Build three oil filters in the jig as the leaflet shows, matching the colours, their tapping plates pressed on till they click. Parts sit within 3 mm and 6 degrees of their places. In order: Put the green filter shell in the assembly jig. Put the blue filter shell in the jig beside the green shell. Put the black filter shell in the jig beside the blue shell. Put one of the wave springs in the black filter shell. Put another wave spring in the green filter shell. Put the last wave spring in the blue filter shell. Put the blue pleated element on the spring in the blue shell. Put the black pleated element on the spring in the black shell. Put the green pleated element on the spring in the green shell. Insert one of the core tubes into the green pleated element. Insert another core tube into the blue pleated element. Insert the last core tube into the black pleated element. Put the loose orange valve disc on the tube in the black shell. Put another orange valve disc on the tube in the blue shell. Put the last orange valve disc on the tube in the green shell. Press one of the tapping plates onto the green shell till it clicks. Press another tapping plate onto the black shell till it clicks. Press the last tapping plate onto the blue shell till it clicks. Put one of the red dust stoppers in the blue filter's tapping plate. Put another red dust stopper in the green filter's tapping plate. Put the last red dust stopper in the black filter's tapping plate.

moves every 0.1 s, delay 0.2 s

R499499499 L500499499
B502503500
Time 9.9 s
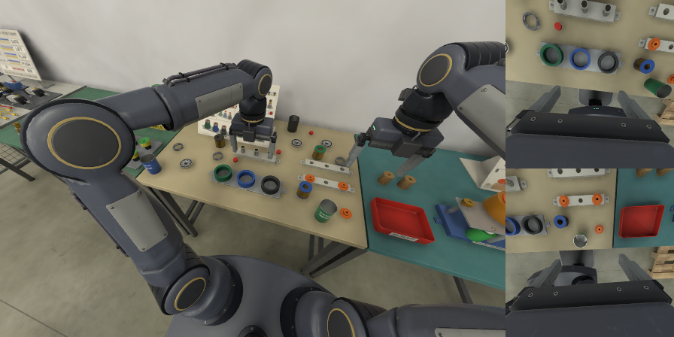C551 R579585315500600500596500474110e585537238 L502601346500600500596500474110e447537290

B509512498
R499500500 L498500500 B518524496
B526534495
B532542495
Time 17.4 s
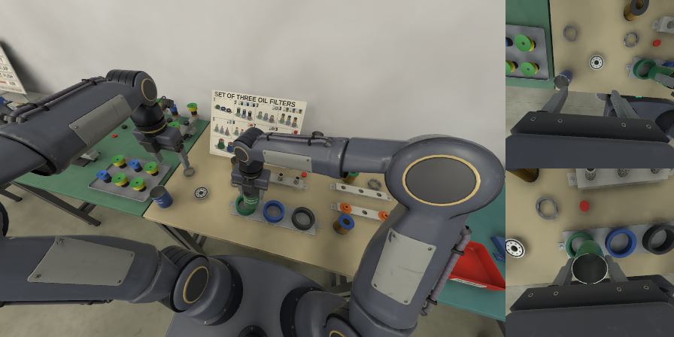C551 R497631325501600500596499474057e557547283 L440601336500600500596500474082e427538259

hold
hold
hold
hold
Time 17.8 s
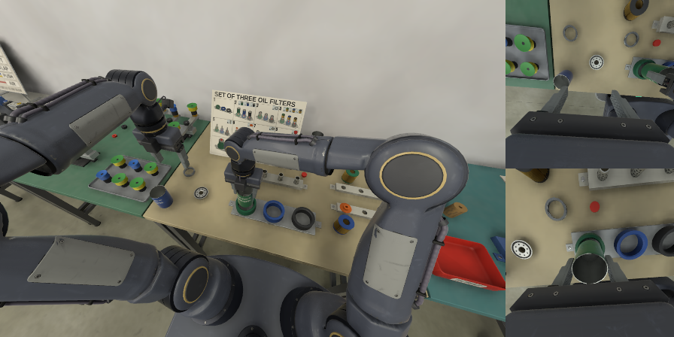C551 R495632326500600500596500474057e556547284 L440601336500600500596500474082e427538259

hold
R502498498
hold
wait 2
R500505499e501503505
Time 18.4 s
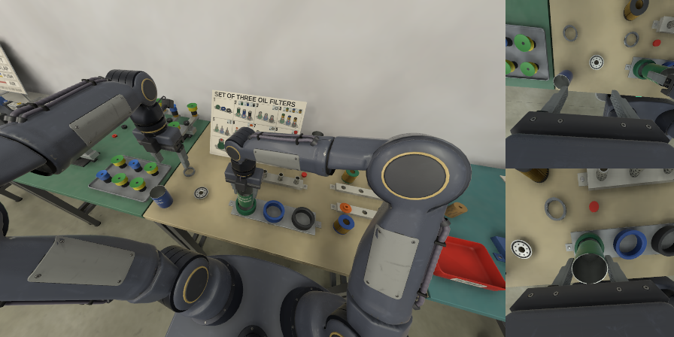C551 R496631326500600500596500474057e557547284 L440601336500600500596500474082e427538259

R500511499
R500514500
R501513499
R501513499
R501514499
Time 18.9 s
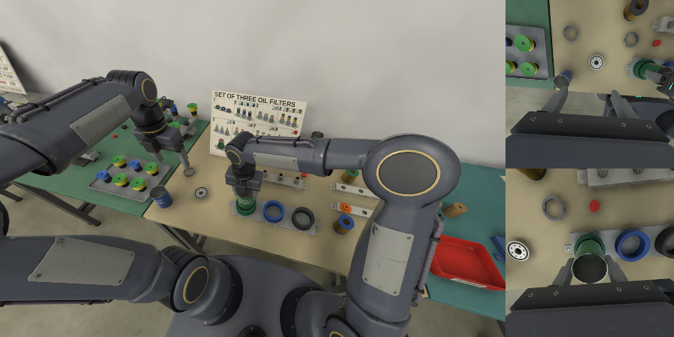C551 R496637326500600500596500474057e556549286 L440602336500600500596500474082e427538259

R500511499
R501507499
R501503499
hold
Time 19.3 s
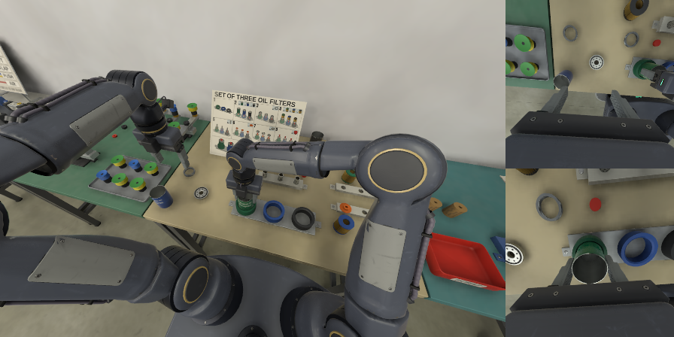C551 R496642326500600500596500474057e555550288 L440602336500600500596500474082e427538259

hold
R501500499500500500517
hold
hold
hold
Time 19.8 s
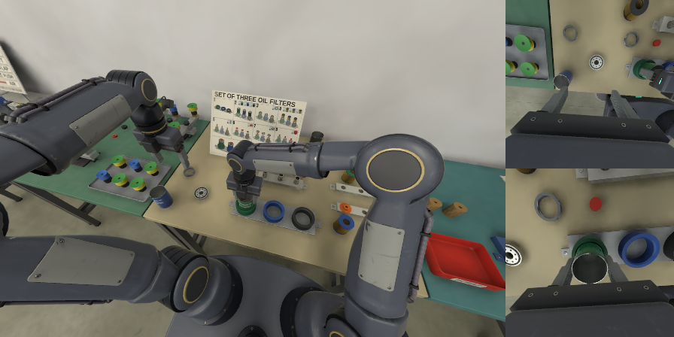C551 R496642326500600500596500474061e555550288 L440602336500600500596500474082e427538259

hold
hold
R500492499
R500480499
R502465500
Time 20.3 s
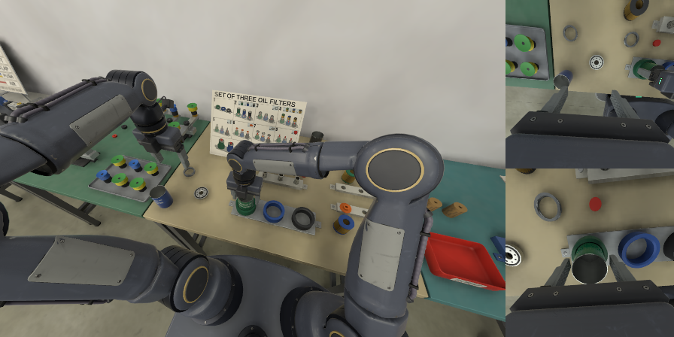C551 R496641326500600500596500474074e555550288 L440602336500600500596500474082e427538259

R505453501
R512449504
R522452509500499500500
R534465515500499500503
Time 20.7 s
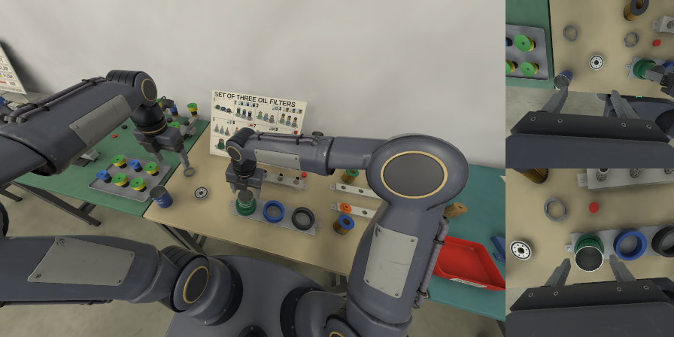C551 R498624327500600500596500474074e559545282 L440602336500600500596499474082e427538259

R544478520500499500500
R550490522500499500500e526502497
R550499522
R551504523500499500500
